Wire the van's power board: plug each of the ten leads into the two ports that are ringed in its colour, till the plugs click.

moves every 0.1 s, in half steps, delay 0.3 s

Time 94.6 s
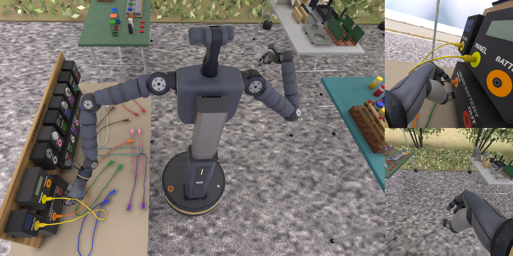C555 R618733543449585514526500596013t515527624i516567626m506543574r490540566l478539560e650739448 L357789339428559464467516593014t516474625i515433625m506457574r490460566l478461560e391706428

L539488620503466507500
L539488620503466507500
L541488621501464504500
L544488619501462504500
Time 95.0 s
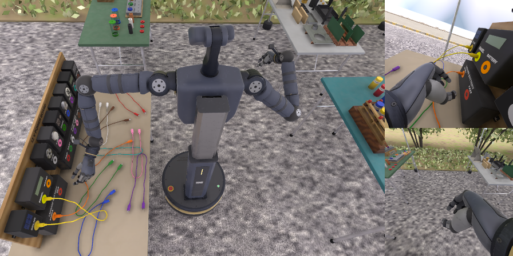C555 R618733543449585514526500596013t515527624i516567626m506543574r490540566l478539560e650739448 L365785364434556450447512584014t516474625i515433625m506457574r490460566l478461560e388692440

L542488617501460504500
L543488615501460504500
L543488615501458504500
L545488615501456504500
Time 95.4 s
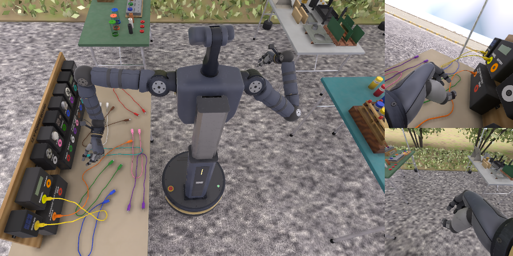C555 R618733543449585514526500596013t515527624i516567626m506543574r490540566l478539560e650739448 L374781389446554436428509568014t516474625i515433625m506457574r490460566l478461560e388683445

L545488613501454502500
L543490613501454502500
L542490611501452502500
L542488609500450502500
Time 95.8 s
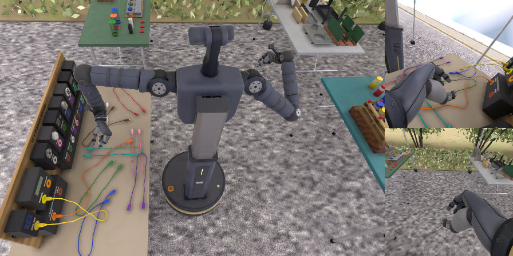C555 R618733543449585514526500596013t515527624i516567626m506543574r490540566l478539560e650739448 L384778413465553423411506544014t516474625i515433625m506457574r490460566l478461560e388682445

L542488607501450502500
L541490604501448502500
L538490601501446502500
L537490597502444500500
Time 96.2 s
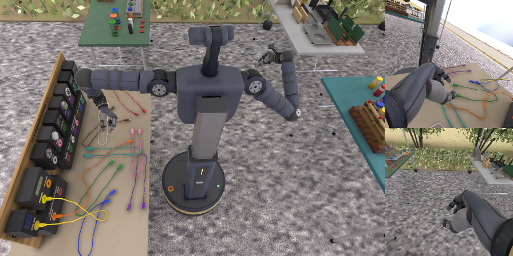C555 R618733543449585514526500596013t515527624i516567626m506543574r490540566l478539560e650739448 L393775436491552415401503512014t516474625i515433625m506457574r490460566l478461560e388688443

L533490594502442500500
L532490592501442502500
L529492587503440503500
L525492578503442503500
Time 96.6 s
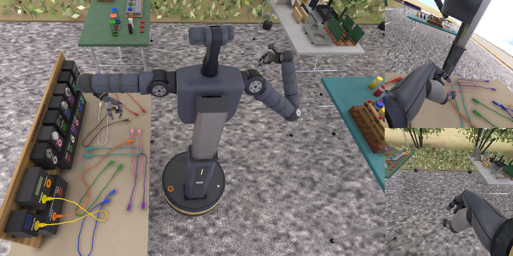C555 R618733543449585514526500596013t515527624i516567626m506543574r490540566l478539560e650739448 L401772455518553417402501480014t516474625i515433625m506457574r490460566l478461560e388694443

L514496553501458502500
L506500526502478500500
L503502513502488500500
L502500511502490500500
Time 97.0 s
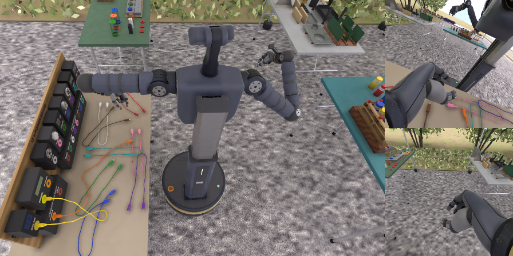C555 R618733543449585514526500596013t515527624i516567626m506543574r490540566l478539560e650739448 L409770474549554432419501442014t516474625i515433625m506457574r490460566l478461560e388693443

L501500513500490500500
L502500511500490502500
L504500511500490502500
L504498511500490500500
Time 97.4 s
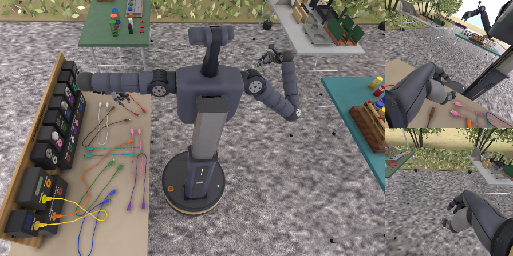C555 R618733543449585514526500596013t515527624i516567626m506543574r490540566l478539560e650739448 L411770481560555442430501429014t516474625i515433625m506457574r490460566l478461560e388691443

L504500511502490500500e499500494
L502500511502490500500e498502489
L502498511502490500500e499502487
Re500502502 L502498509500490502500e501504486
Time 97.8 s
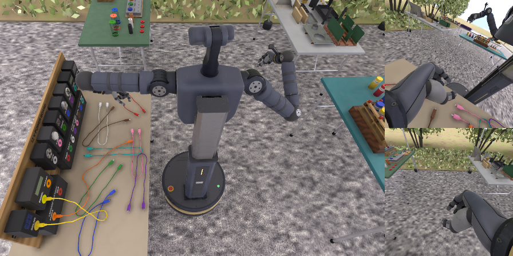C555 R618733543449585514526500596013t515527624i516567626m506543574r490540566l478539560e650739448 L412770483563555446435500424014t516474625i515433625m506457574r490460566l478461560e388690443

Re500498502 L504498511500490502500e501504486
Re500496500 L503498513500490500500e501506486
Re500498498 L504500511500490500500e502508484
L502500511500490500500e502504484
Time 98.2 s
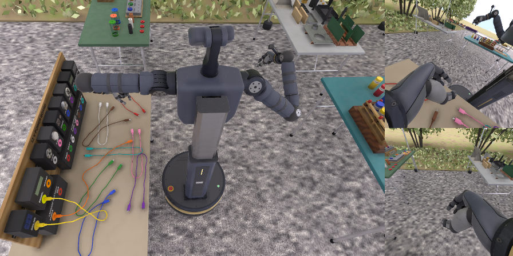C555 R618733543449585514526500596013t515527624i516567626m506543574r490540566l478539560e650739448 L412769485567556451441500420014t516474625i515433625m506457574r490460566l478461560e388690441

Re500502500 L502500511502488500500e502506484
L502500509500488502500e502504484
Re498500500 L502496511502490500500e502504484
L502500509500490500500e504504484
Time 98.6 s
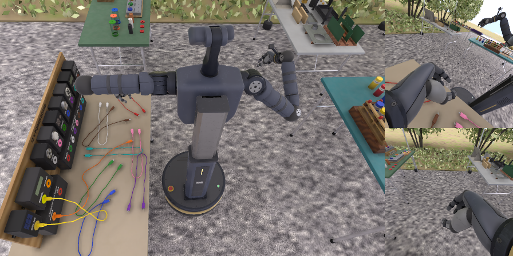C555 R618733543449585514526500596013t515527624i516567626m506543574r490540566l478539560e650739448 L413769488570556456447500415014t516474625i515433625m506457574r490460566l478461560e388692438

L501500513500488500500e504504484
L502500511500488502500e503504486
Re498500500 L502498511502490500500e502504484
L503498513502486500500e504506482
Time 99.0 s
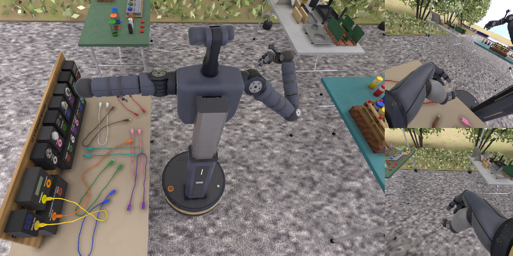C555 R618733543449585514526500596013t515527624i516567626m506543574r490540566l478539560e650739448 L413769491573557462454501411014t516474625i515433625m506457574r490460566l478461560e389693434

L502500525500468502500e509510461
L499502537499448504500e515512438
L495502540501438506500e522518425
L490504535501436506500e530528417
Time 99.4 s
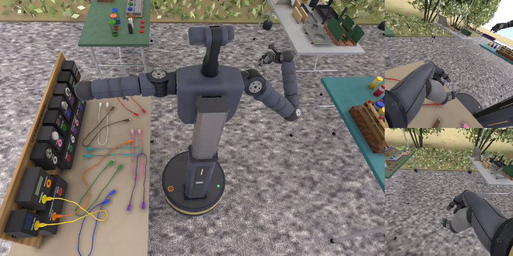C555 R618733543449585514526500596013t515527624i516567626m506543574r490540566l478539560e650739448 L414769493576557469462501407014t516474625i515433625m506457574r490460566l478461560e389694431

L485508529501436506500e536538418
L479512526501436506500e541542421
L473514520499436506500e543542430
L468518515499436506500e543538438
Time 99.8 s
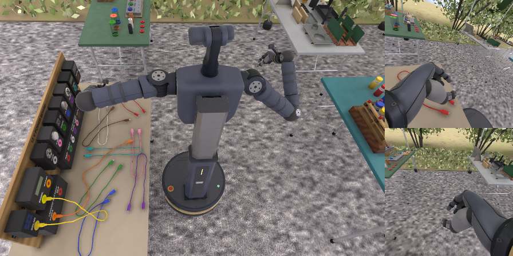C555 R618733543449585514526500596013t515527624i516567626m506543574r490540566l478539560e650739448 L413770502580560501502499400014t516474625i515433625m506457574r490460566l478461560e394698417

L459520507499436506500e538530452
L452524501497438505500e523512471
L445528497497438505500
L438532493495438503500
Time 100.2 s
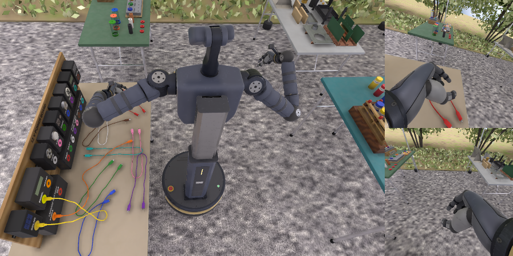C555 R618733543449585514526500596013t515527624i516567626m506543574r490540566l478539560e649739448 L407773508569563536547499412014t516474625i515433625m506457574r490460566l478461560e402706402

L431536488495440503500e475470527
L426540484495442503500e468472542
L418544481495444503500e452458571
L413548475493446503500e439446611
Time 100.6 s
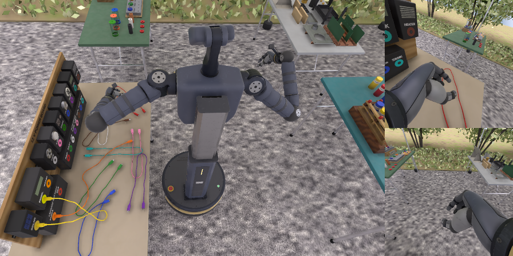C555 R618733543449585514526500596013t515527624i516567626m506543574r490540566l478539560e649739448 L395779509544566561581499442014t516474625i515433625m506457574r490460566l478461560e405706399

L411552475495448503500e442454630
L413556477495452503500
L418558481496462501500
L429556485496472501500
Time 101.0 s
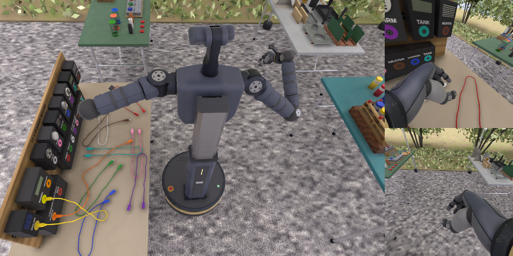C555 R618733543449585514526500596013t515527624i516567626m506543574r490540566l478539560e649739448 L377788504516568571598499479014t516474625i515433625m506457574r490460566l478461560e395697412

L450548494498484501500
L471536501
L485524503498498500500e501516531
L493512503e502510511
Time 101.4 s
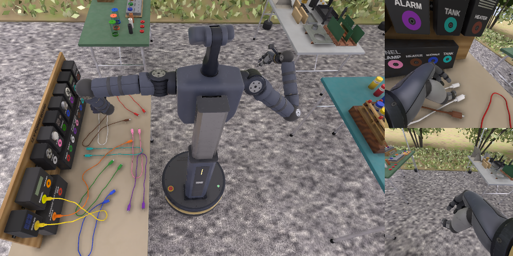C555 R618733543449585514526500596013t515527624i516567626m506543574r490540566l478539560e649739448 L361798500497570572600500505014t516474625i515433625m506457574r490460566l478461560e388695438

Le502504499
hold
hold
hold
